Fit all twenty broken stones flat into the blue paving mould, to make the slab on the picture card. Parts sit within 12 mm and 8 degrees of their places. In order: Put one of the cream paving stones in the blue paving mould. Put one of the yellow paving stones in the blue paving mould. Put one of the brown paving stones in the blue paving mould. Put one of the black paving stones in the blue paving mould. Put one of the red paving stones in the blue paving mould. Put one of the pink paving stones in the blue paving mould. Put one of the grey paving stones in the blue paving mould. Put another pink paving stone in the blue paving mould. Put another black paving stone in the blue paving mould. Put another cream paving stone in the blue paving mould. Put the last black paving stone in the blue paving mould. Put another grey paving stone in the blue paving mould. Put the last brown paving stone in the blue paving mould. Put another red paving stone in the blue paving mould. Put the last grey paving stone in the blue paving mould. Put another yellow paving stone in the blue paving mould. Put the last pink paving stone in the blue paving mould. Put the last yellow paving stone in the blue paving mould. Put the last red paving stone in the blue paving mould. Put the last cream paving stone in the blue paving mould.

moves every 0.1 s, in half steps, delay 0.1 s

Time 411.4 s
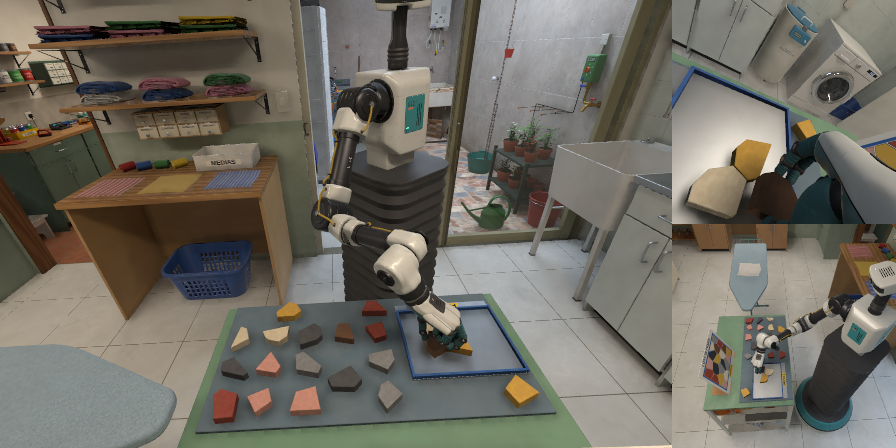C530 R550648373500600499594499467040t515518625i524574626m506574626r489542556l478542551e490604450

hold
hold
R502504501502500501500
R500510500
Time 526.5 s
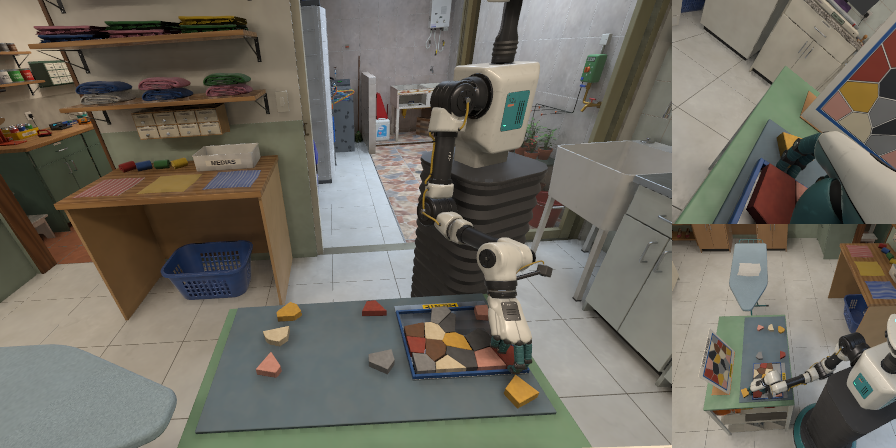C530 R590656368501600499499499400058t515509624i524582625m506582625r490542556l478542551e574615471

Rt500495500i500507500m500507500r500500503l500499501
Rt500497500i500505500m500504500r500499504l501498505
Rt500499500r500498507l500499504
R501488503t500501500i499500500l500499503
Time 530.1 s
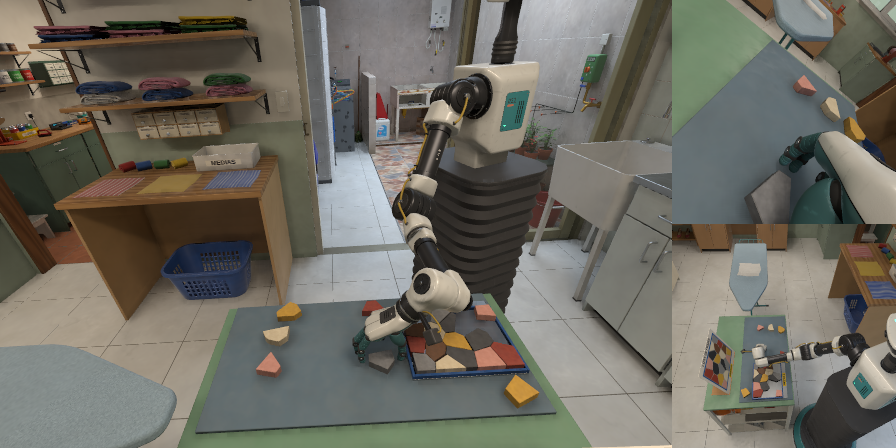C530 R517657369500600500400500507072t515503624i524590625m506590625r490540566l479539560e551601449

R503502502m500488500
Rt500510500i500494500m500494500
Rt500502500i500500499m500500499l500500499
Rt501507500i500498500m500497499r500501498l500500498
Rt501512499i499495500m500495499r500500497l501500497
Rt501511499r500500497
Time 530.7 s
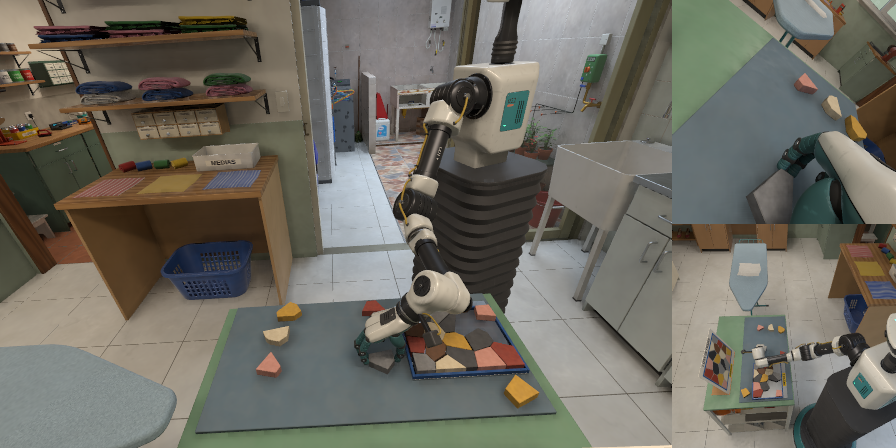C530 R517658370500600500400500507057t515511625i524583625m507583625r490540565l479539558e551601449

R501486503t501513499i499492500m499492499r500500497l501501497
R499470502r500500497
R508452503500494500500t500513499i500492499r500500497l500500498
R526444505500486500500r500500497l500500498
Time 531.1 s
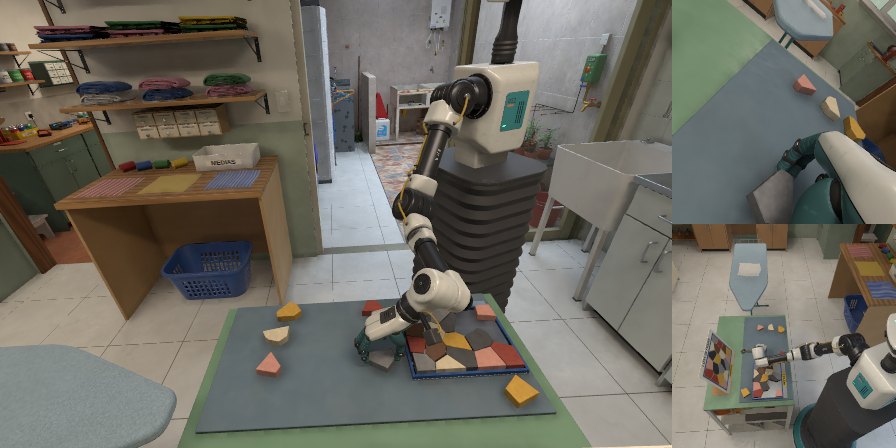C530 R517655369500600500400500506055t515511625i523582626m506582625r490540561l479540555e549600450

R551452509500474500500
R579472514500460500500m500493499r500501497l500501498
R603490517500446500500
R619496518500436500500
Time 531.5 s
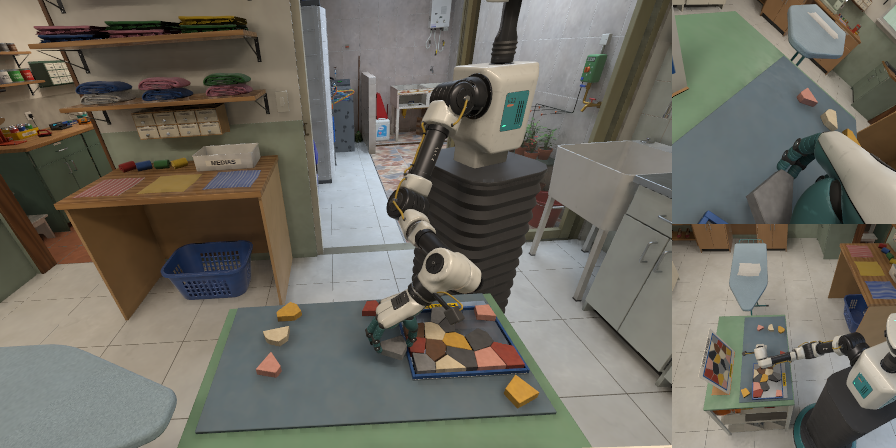C530 R530647371500600500401500484055t515511625i524582625m506582625r490540558l479540553e549605458

R628498519500430500500r500501499l500501499
R630498520500430500500
R622498518500434500500
R606496517498444499500m500493499r500501499l500501499
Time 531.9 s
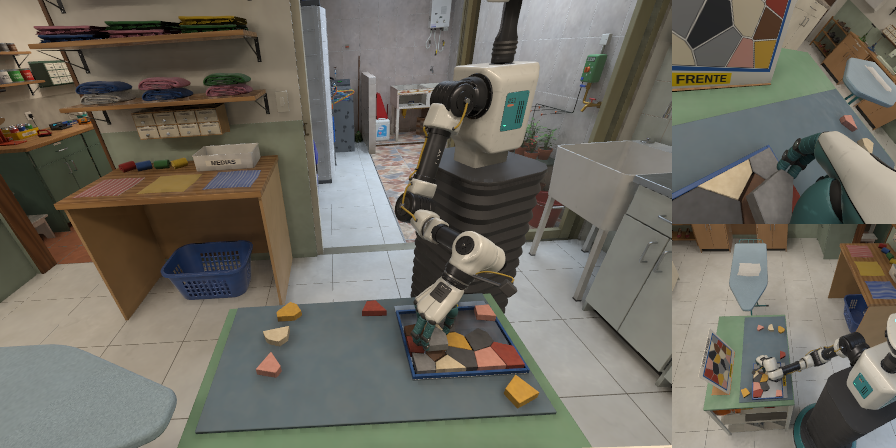C530 R556647375499600500421500439055t515511625i524581625m506582625r490541557l478541552e560613470

R582500513499456497500
R552502508501472498500
R527504503500486500500
hold
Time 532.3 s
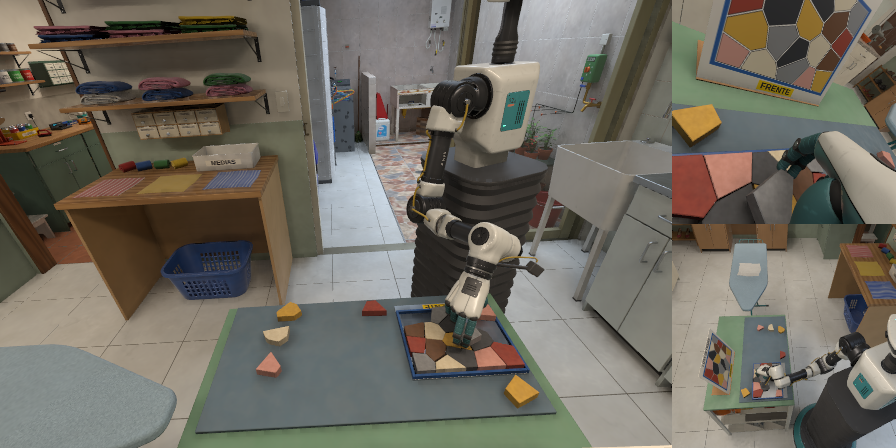C530 R570648377500600500440500420055t515511625i524581625m506582625r490542556l478542551e567615474

hold
hold
hold
B499501500
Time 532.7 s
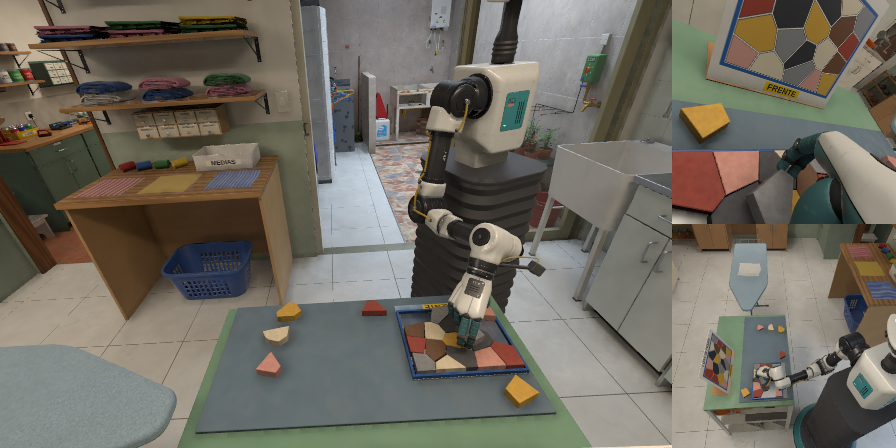C530 R571648377500600500441500419055t515511625i524581625m506582625r490542556l478542551e567615475

B492505500
B481511501
B472516501
B471516501
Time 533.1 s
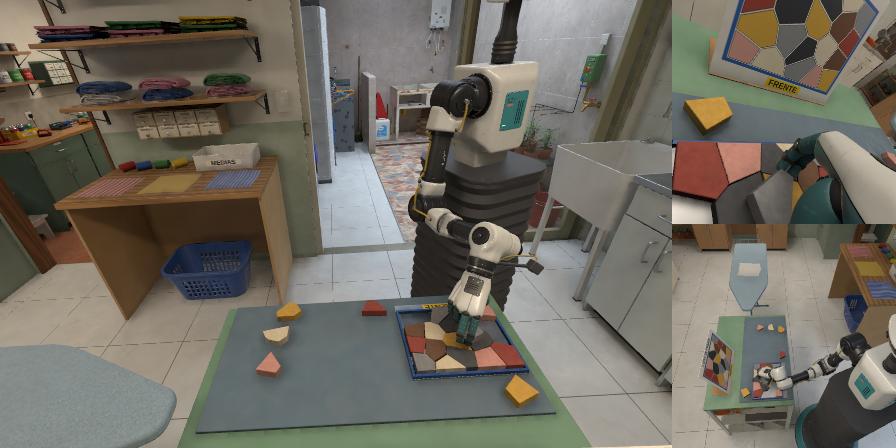C530 R572649384500600500441500419055t515511625i524581625m506582625r490542556l478542551e569615483

B479512500
hold
hold
R500508481503498499500
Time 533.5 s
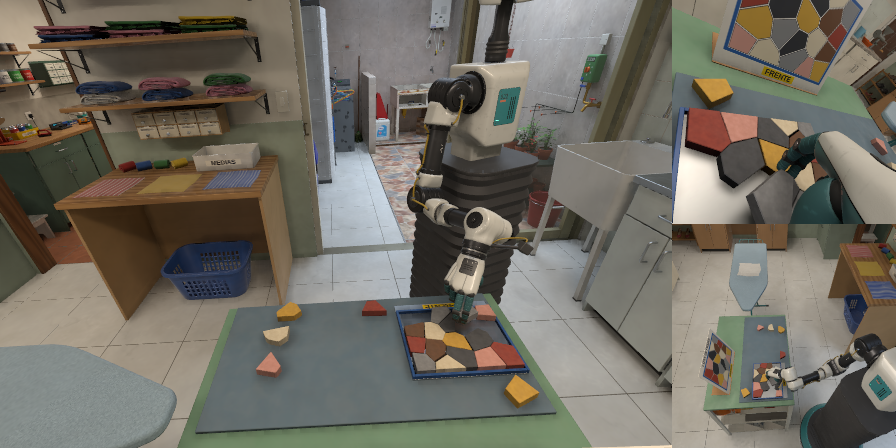C530 R573648392500600499441499419055t515511625i524581625m506582625r490542556l478542551e570615488

hold
hold
hold
hold
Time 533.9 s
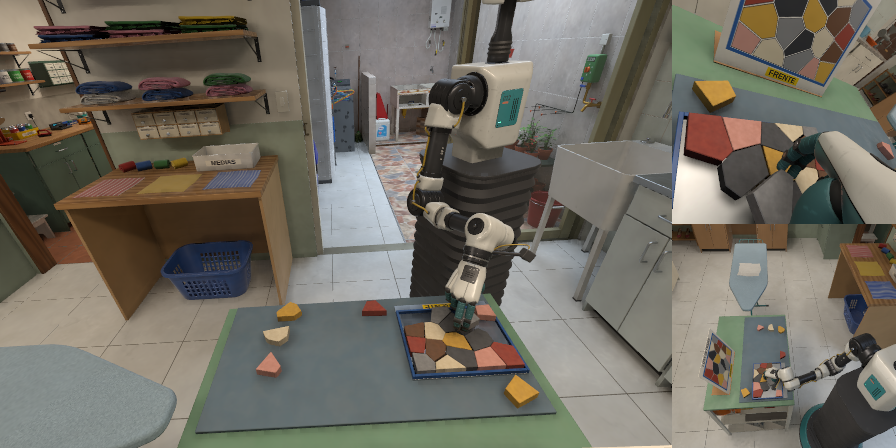C530 R573648391500600500442500419055t515511625i524581625m506582625r490542556l478542551e569615489

hold
hold
R502508494t499514499m500493499r499501500
R502514494500502500500
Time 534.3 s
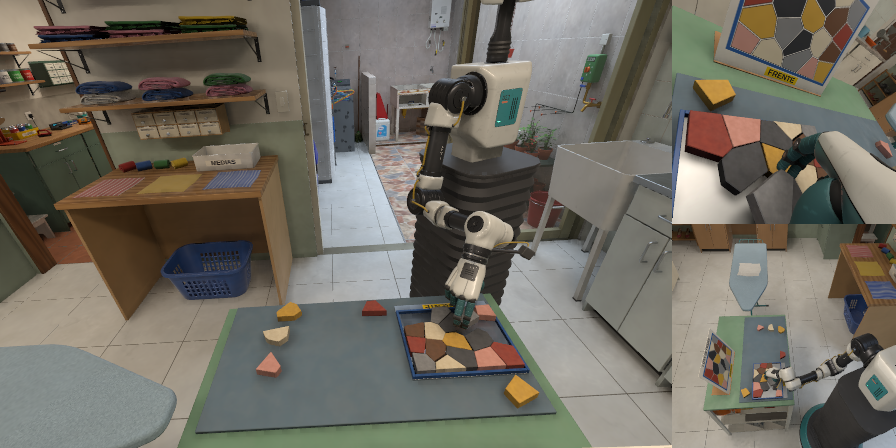C530 R573649391500600500442500419055t515511625i524581625m506582625r490542556l478542551e569615489

R502516497
R501514498
R498512499
R498508496
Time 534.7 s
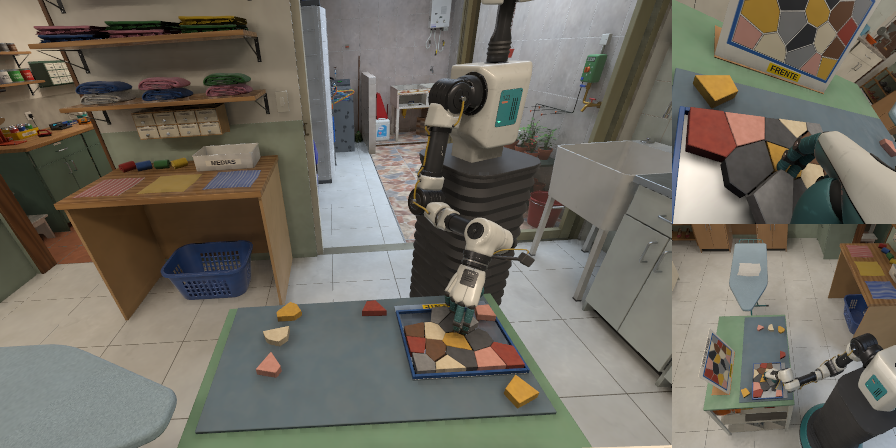C530 R573653390500600500441500419055t514511625i524581625m507582625r490543556l478542551e570615488

R500508500491500506500
R504506505481500514500t502514499
R506504509480500516500
R506504506485500512500t501511499i499495500m500495499
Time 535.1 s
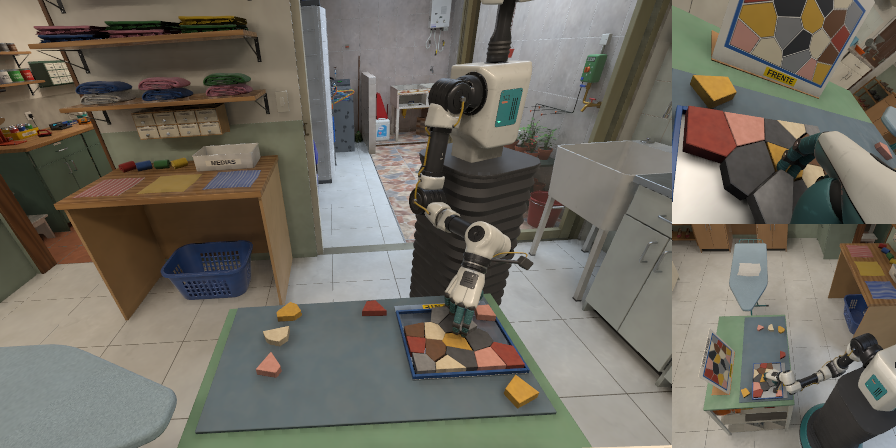C530 R573655390493599490442488420056t514511625i524581625m507582625r490543556l478542551e573616493

R505502503491500506500t500504500i500498500m500498500
R503502502t499499500i500501500m500501500
R502502501t499497500i500503500m500503500
Rt499495500i500505500m500506500
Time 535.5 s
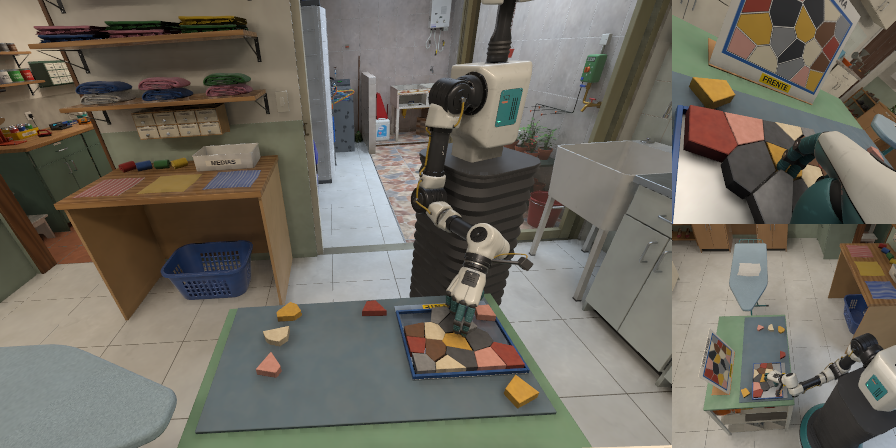C530 R573655390490599486442483420059t514508625i524583625m507582625r490543556l478542551e574617495

Rt500495500i500506500m500508500r500498503l501498503
Rt501497500m500508500r501497504l500499503
Rr500498507l501498505
Rt501501500l500499503
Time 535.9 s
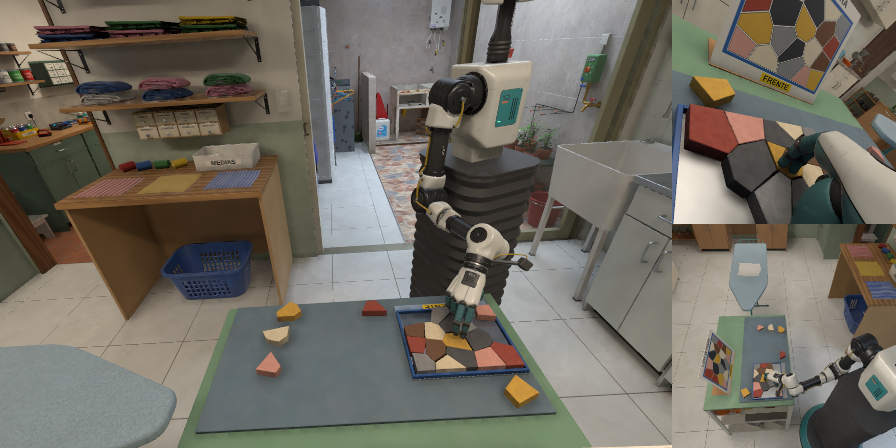C530 R573656390490599487442483420070t514505625i524588625m507590625r490540560l478540554e574617495

Rr500500504
R500486500501500498500l500500502
R500470500506500494500m499500501r500500502
R502458494510496492500t500503499i500495500m500495500r500500502l501499503
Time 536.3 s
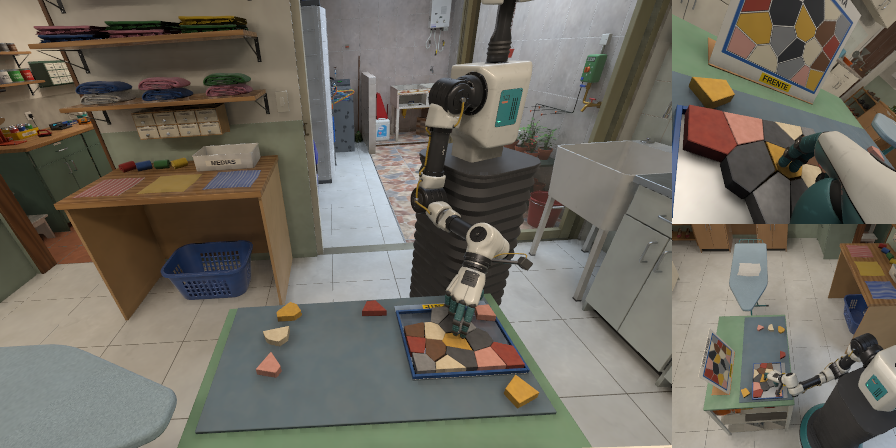C530 R573653390492599488442486420070t515505625i524588625m506591625r490540565l478540557e573617494

R506458483510490492500t500503500m500495500
R512468467510478495500t500504500m500495500
R518482450510464495500t500501500i500499500m500499500l500500501
R524492434509454497500t500505500i500498500m500498500r500500499l500501500
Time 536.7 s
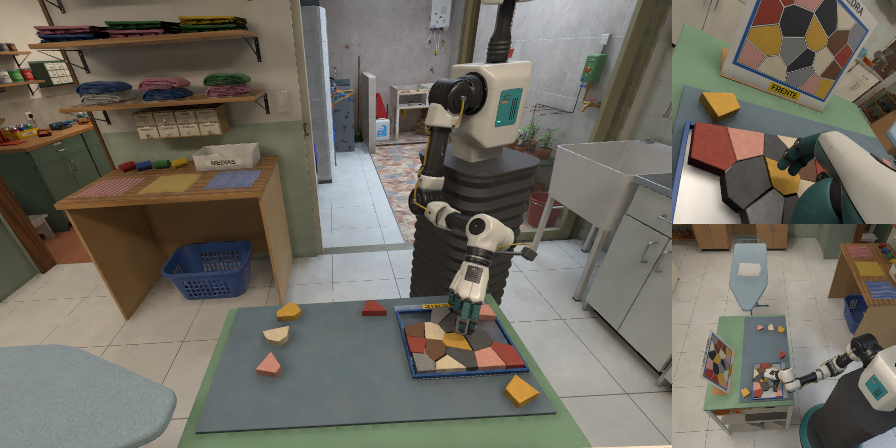C530 R575648384497600495454494411061t515509625i524584625m506586625r490540566l479539559e570615486

R526496424509448497500t500502500i500499500m500497500r499500500
R528498420507444497500t500504500i500497500r500500499
R529496419504442498500t500499500i500501500r500500501
R531496420501442498500t500499500i500501500
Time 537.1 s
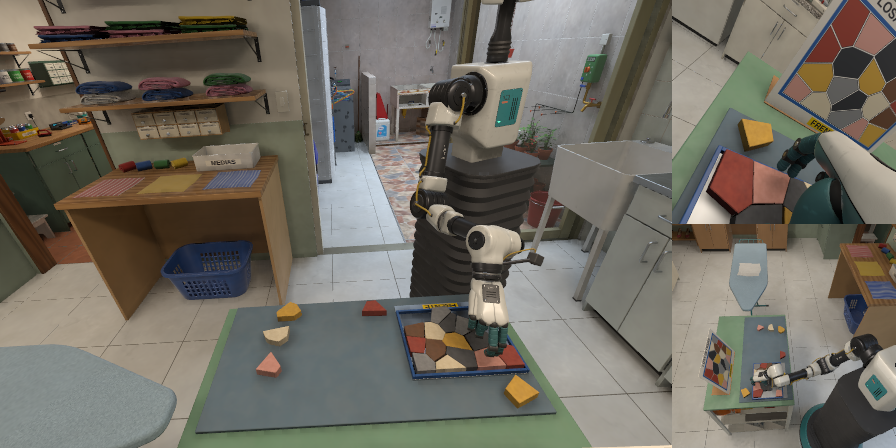C530 R580648368500600501491501400055t515512624i524582625m506583625r490540566l479540559e569610471

R531496420498442499500i500501500
R527500425497444501500
R524506434497452501500
R519510453498464499500
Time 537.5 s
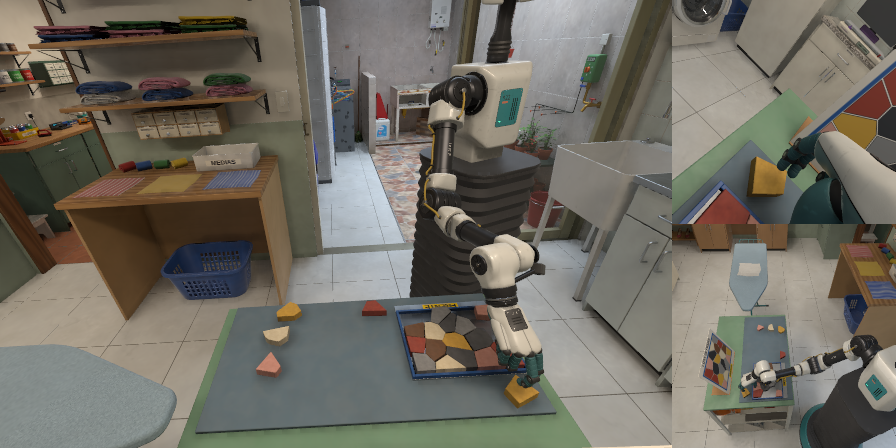C530 R586649352500600501530501404057t515511624i524583625m506583625r490540566l479540559e573602455

R514510471498476499500
R508506488498488499500
R504502498
hold
